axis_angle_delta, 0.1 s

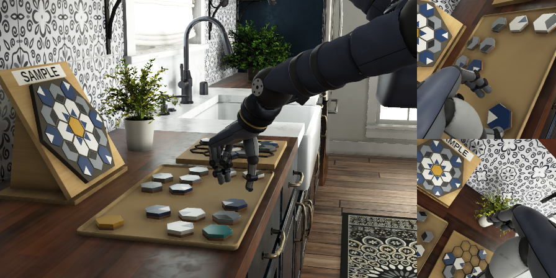R 439 35 1329, 0 0 -100, 100 0 0, 96, tips 15 -12 123, 21 106 124, 4 106 125, -13 107 122, -28 104 102. L 393 324 974, 0 0 -100, -85 53 0, 55, tips 15 -12 124, 24 -82 125, 7 -82 126, -10 -40 66, -21 -39 59. Camera 148 1341 1283, 28 -94 -21, -96 -28 0

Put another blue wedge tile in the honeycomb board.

right position: 0.0 0.0 0.0
left position: 0.0 1.0 -0.3; rotation: 0.67 0.21 -0.71 0.7; gripper: 5.5; thumb: 0.0 0.0 0.0; index: 0.0 0.0 0.0; ring: 0.0 0.0 0.0; little: 0.0 0.0 0.0
